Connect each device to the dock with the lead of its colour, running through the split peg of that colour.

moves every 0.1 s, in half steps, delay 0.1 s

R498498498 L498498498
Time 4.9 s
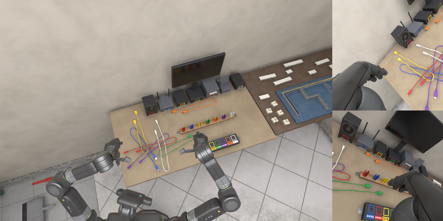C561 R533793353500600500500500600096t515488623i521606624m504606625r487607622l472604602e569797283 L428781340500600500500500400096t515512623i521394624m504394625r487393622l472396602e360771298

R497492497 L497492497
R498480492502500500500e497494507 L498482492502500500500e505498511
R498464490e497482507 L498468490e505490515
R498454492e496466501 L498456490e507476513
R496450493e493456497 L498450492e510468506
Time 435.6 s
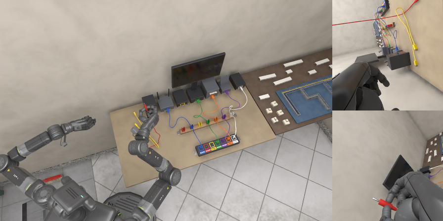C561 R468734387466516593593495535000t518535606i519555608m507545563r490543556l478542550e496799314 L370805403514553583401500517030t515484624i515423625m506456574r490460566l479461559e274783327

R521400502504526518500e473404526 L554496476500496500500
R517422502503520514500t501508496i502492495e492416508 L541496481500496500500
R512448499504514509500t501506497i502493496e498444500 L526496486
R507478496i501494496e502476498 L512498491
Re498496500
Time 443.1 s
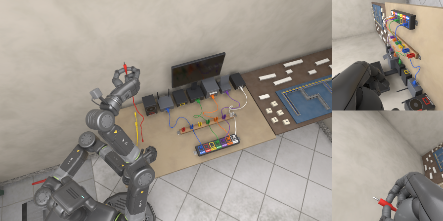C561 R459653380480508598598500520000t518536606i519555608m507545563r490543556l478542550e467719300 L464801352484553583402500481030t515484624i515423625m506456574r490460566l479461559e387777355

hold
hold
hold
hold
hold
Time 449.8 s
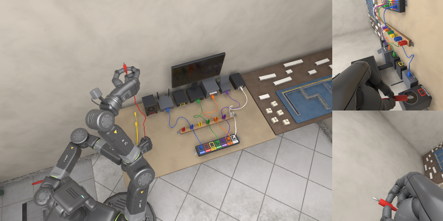C561 R459653380480508598598500520000t517536606i519555608m507545563r490543556l478542550e467719300 L457811371482550585402496481000t513464625i517451625m506456565r490460559l478460553e373780361

Lt502489497
Lt503487497i501506498m500499500r500499499
Lt503486496i501507497m500499499r500499499l500499499
Lt503493499i499498501m500500501r499500500l500500501
Lt503496500i499497501m500501504r500501504l501501503
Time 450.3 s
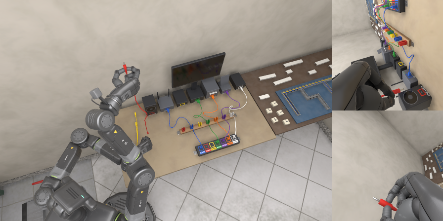C561 R459653380480508598598500520000t517536606i519555608m507545563r490543556l478542550e467719300 L457811371482550585402496481000t512461625i518452625m506455564r490458557l478459552e373780361

Rt502513493 Lt503491498i500504499m500501505l501501504
Lt503493498i500503499
Lt502495498i500503499m500500502r500500502l500500502
Lt502495498
Lm500500501
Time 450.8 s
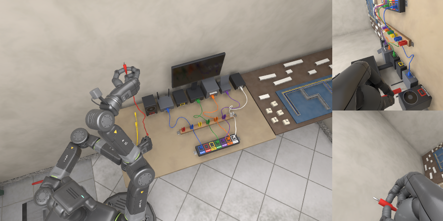C561 R459653380480508598598500520000t518536606i519555608m507545563r490543556l478542550e467719300 L457811371482550585402496481000t513460625i517449625m506456570r490459562l479460556e373780361

hold
Lm500500499r500500499l500500499
hold
Li501504499
Lm500500499r500500499
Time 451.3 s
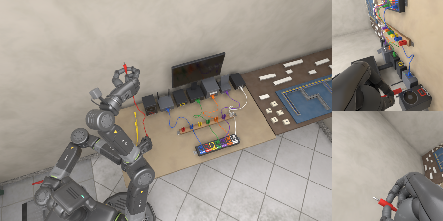C561 R459653380480508598598500520000t518536606i519555608m507545563r490543556l478542550e467719300 L457811371482550585402496481000t513460625i517449625m506456569r490459562l478460556e373780361

Li501503499l501500499
Lt502496498i500502499l501500500
Lt502497499i500501500m500500501r500500501
Lt502499499i500497500m500500503r500500502l500501502
Lt502497499i500498500m500500504r500501503l500501503
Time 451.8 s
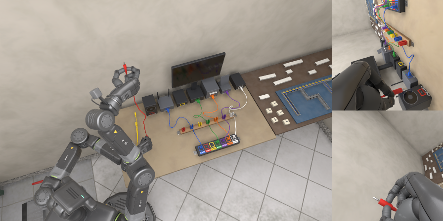C561 R459653380480508598598500520000t518536606i519555608m507545563r490543556l478542550e467719300 L457811371482550585402496481000t512461624i517451625m506456569r490459561l479460556e373780361

Lt502496499
Li500499500
hold
Lt502496499i500498500
hold
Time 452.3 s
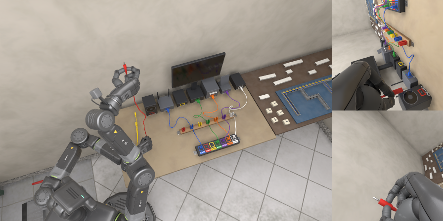C561 R459653380480508598598500520000t518536606i519555608m507545563r490543556l478542550e467719300 L457811371482550585402496481000t513462625i518451625m506456572r490460564l479461558e373780361

hold
Lt502497499
hold
hold
Lt502496498
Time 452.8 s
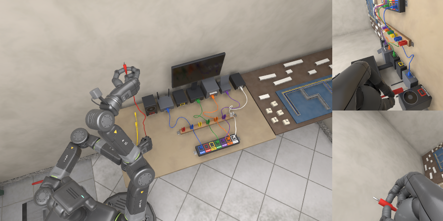C561 R459653380480508598598500520000t518536606i519555608m507545563r490543556l478542550e467719300 L457811371482550585402496481000t513462624i518451625m506456572r490460564l479461558e373780361

hold
Lt501495499m500500499l500500499
Lt502494499i501500500m500500498r500499499
Lm500500497r500499498l500499498
Lt502496499i500498500m500500498
Lm500500499
Li499497500m500500501r500500501l501500500
Ll501500501
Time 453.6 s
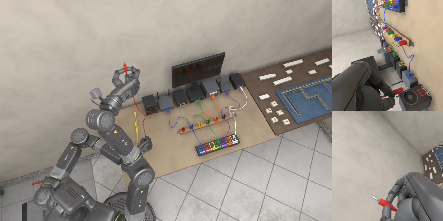C561 R459653380480508598598500520000t518536606i519555608m507545563r490543556l478542550e467719300 L457811371482550585402496481000t513462624i518451625m506456570r490459562l478460556e373780361

hold
Lm500500501 B500499501
B500493504
Lt501497498i500497500 B500483510
B500472517
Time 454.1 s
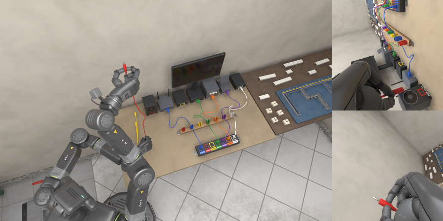C561 R459653380480508598598500520000t518536606i519555608m507545563r490543556l478542550e467719300 L457811371481550585402496481000t513462624i518451625m506456571r490459563l479460557e373780361

Lt501496498i500498500 B500463523
Lt501495499i500499500m500500499r500500499l500500499 B501455527
Lm500500498r500500498 B501448531
Rt501510495i503488491 Ll500500498 B501444534
R496498499t501505498i502492494 Lm500500498 B501440537
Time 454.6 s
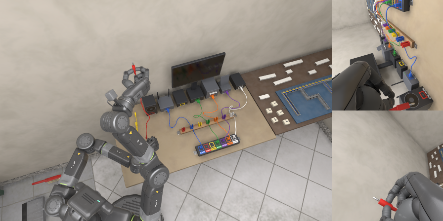C561 R469653379472508596596500528000t518536606i519555608m507545563r490543556l478542550e484719300 L467811370474550583404496472000t513462624i518452625m506456570r490459563l479460556e384780353

Rt501504499i502493495 Lr499500499 B502439538
Lt502496498i501498500 B502439538
B501441537
Rt500506498 B501446534
Lt501496499i500498500 B501451530
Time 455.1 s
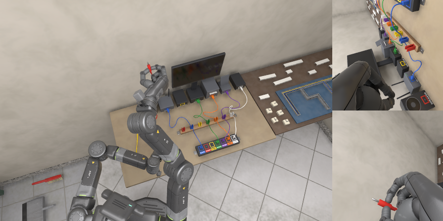C561 R483653379459508591591500541000t518534607i520554607m507545563r490543556l478542550e507719303 L482811371463550578409496459000t513462623i519452625m506456568r490459561l479460555e402780342

Li500498500 B501459525
Li500498500 B500468520
B500478514
B500488507
B501494504
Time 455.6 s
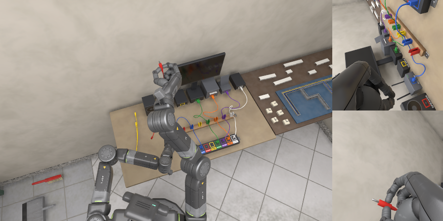C561 R491653380451508587587500549000t518534607i520554607m507545563r490543556l478542550e522719307 L492811372456550575413496451000t513462623i519452625m506456568r490459561l479460555e414780336

B502491506
B505481512
B509470519
Rt502506497 B512460525
B514452529
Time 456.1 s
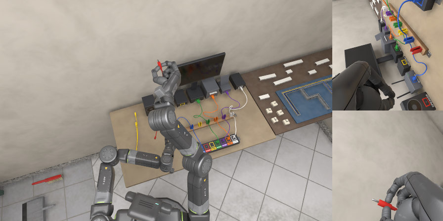C561 R491652382448508585585499553000t518534607i520554607m507545563r490543556l478542550e528719311 L493811374454550573415497448000t513462623i519452625m506456568r490459561l479460555e419780336

Li500497500 B516446533
Li500497500 B518443536
Li500497500 B519441538
Li500498500 B519440539
Li500498500 B519441537
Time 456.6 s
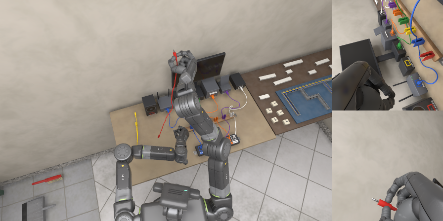C561 R504653394437508578578500563000t518534606i520554607m507545563r490543556l478542550e548719328 L507811386445550567422496438000t513462623i519452625m506456568r490459561l479460555e436780339

B518443536
Li500497500 B516449533
Li500497500 B514455529
Li500497500 B511463523
Li500497500 B508473517
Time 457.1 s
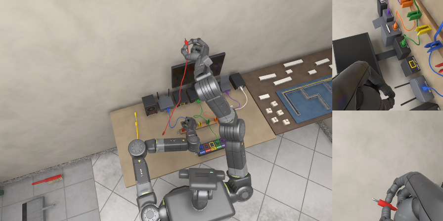C561 R515653408428508569569500572000t518534606i520554607m507545563r490543556l478542550e565719347 L518811400436550559430496428000t513462623i519452625m506456568r490459561l479460555e453780344

Li500498500 B505483511
Li500498500
hold
Li500497500
Lt501497499i500497500
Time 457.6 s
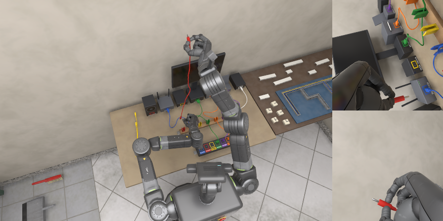C561 R516653412426508566567500575000t518534606i520554607m507545563r490543556l478542550e570719352 L520811404435550557433496426000t513461623i519452625m506456568r490459561l479460555e457780345

Li500497500
Li500497500
Li500497500
Li500497500
Li500497500
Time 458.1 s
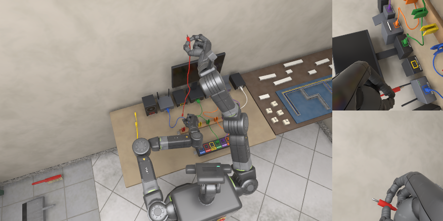C561 R516653412426508566567500575000t518534606i520554607m507545563r490543556l478542550e570719353 L520811404434550557433496426000t513462623i519452625m506456568r490459561l479460555e458780345

Li500498500
Rt502507497i500494496
hold
R500500498 L501498496i500497500
R495516507500500498500t501505498i500495497 L515502482500508500500i500497500
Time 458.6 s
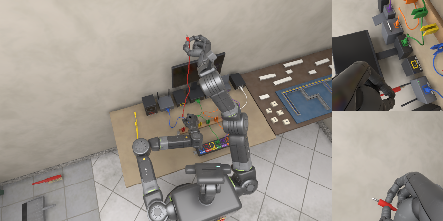C561 R516653412426508566567500575000t519535606i520555607m507545563r490543556l478542550e570719353 L520811404435550557433496426000t513462623i519452625m506456568r490459561l479460555e458780345

R492538520498500498500i500496497 L533508466500518498500i500497500
R487562536497500497500t500504499i500496498 L552516450498528498500i500497500
R486578548497500495500 L568522436498536498500i500497500
R483590553495500495500 L576524428497542497500i500497500e509512502
R483592553495500495500i501497498l500500501 L578524426497542497500i500497500e511510504
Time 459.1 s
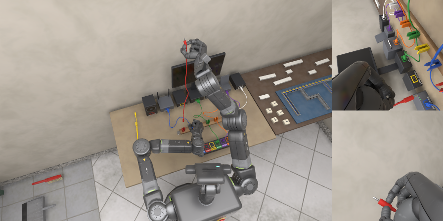C561 R514665419426511566567499574001t519534606i519555608m507545563r490543556l478542550e572728362 L530815394447551568420496440000t513462623i519452625m506456568r490459561l479460555e459782345

R481592551495500495500m500500501r500500501 L577524424497542497500i500497500
R480592549497500495500e513560540 L574528428497540497500i500497500
R483590543497500495500t501503498r500499501l501499501e516558535 L562538439497536497500i500497500
R488584531497500497500e515556530 L547552453498528498500i500497500e512550497
R492576520498500498500e514554526 L530564469500518498500t501496499i500497500e506576490
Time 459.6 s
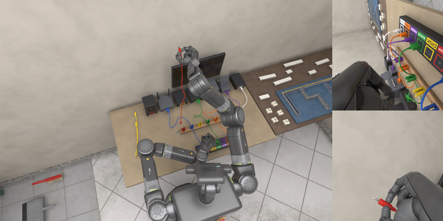C561 R509691433427517566567499574000t519535606i519555608m507545563r490543557l478542551e575744374 L551823377476554581404498473000t513462623i519452625m506456568r490459561l479460555e463787346

R494564510498500498500e515546521 L515568484500508498500i500497500e501572487
R496550501e516536515 L505564493500504500500i500497500
R497540497 L501554496i500498500
R499522496 L499532496i500498500
R499506496t500503499m500500501
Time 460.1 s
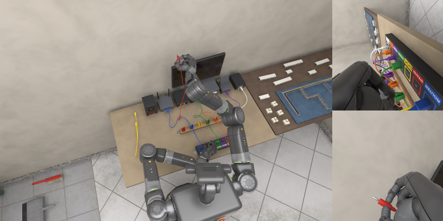C561 R508707437427519566567500574001t519534606i519555608m507545564r490542557l478541552e579756379 L556840372484555582402498482000t513462623i519452625m506456568r490459561l479460555e464802344

hold
hold
Li500497500
Li500497500
Li500497500
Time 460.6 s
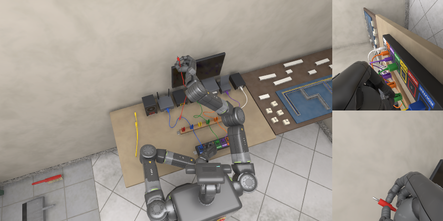C561 R508709437427519566567500574001t519534606i519555608m507545564r490542557l478541552e580757379 L556841372484555582402498482000t513462623i519452625m506456568r490459561l479460555e464803344

Li500497500
Li500498500
R501494494502500502500 L500486498t501499499i500496500
R504484489505500505500 L500460498t501509501i499486503m500500502r500500502l500500502
R509472484508500507500 L498432500500498500500t501522501i500472503m500500505r500501503l500500503
R512460481508500508500 L495412503500496500500t501524500i498469501m500500505r500502503e501444512
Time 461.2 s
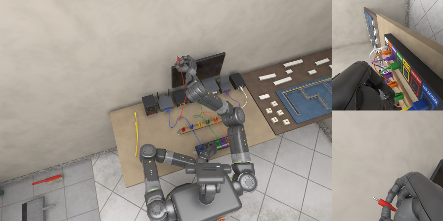C561 R509707436427517566567500574001t519534606i519555608m507545564r490542557l478541552e580757379 L556838372484555582402498482000t513463623i519450625m506456569r490459561l479460556e464801344

R510456479508500508500 L490410510500492500500i497478499m500500504r500501503e501442512
R506456482506500507500 L482426520502486500500t500507500l500500501e502454508
R501460487 L477448527502480500500i498497498
R498460490 L474460530502478500500t500499500i499500499r500499501
R498466490 L475466528500480500500t501498500i500501499l501501501
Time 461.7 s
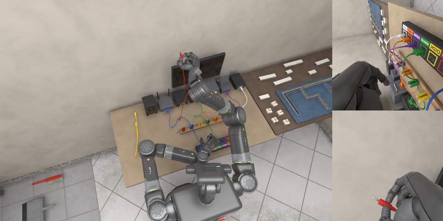C561 R511697432426509567567500574001t519534606i519555608m507545564r490542557l478541552e580753378 L552819377475554580404498472033t514487624i516420626m506456574r490460566l478460559e464789346

R500466490502500500500 L476468530502480500500
R500466490 L476468530502478500500i500501500
R500464490 L476470530502478500500
R500462490 L475470528502480500500
R499460488e494468483 L475470528502480500500t500499500i499501500e504474501
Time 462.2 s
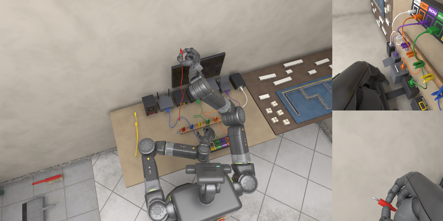C561 R511688431426509567567500574001t519534606i519555608m507545564r490542557l478541552e577747375 L545811385460554574411499454031t515485624i515422626m506456574r490460566l479461560e465785347

R499454484 L477474527500480500500e502462502
R500446480 L482482522500484500500i500501500e504464501
R499442478 L483486518502486500500e506474501
R499442478 L483486518502486500500
R499440478 L483486518502486500500
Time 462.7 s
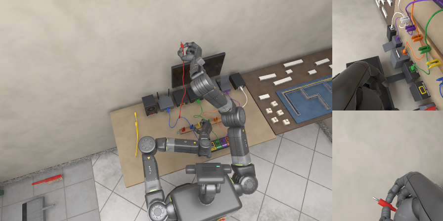C561 R511676427426509567567500574001t519534606i519555608m507545564r490542557l478541552e574737369 L540805392449554567420499440029t515484624i515423626m506456574r490460566l479461560e467778347

R500442480 L483488518500488500500
R500442480 L483488518500488500500
R499442478 L483486518502486500500
R499442478 L483488518502486500500
R500444480e477448433 L483488518500488500500e506482499
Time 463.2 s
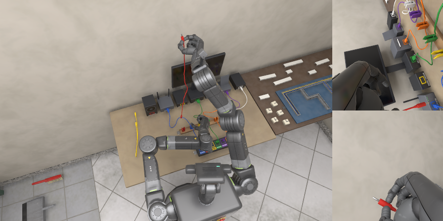C561 R511661423426509566567500575001t519534606i519555608m507545564r490542557l478541552e568725358 L535802398441553561428500431029t515484624i515423626m506456574r490460566l479461560e468776348

R499456484e482456438 L487490513500490500500e504478499
R502476489t500504498i500496498e491478467
Ri500497499e496496493
L500500500
hold
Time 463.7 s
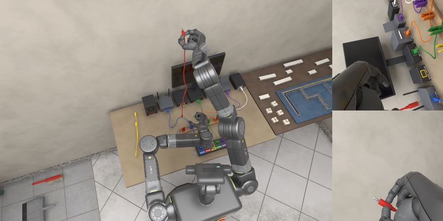C561 R512652420426509567567500574001t518535606i519555608m507545564r490542557l478541552e564716347 L533801400437553557433500426029t515484624i515423626m506456574r490460566l479461560e469773347

Ri501496498
hold
R500496492 L501496496
R500496492
hold
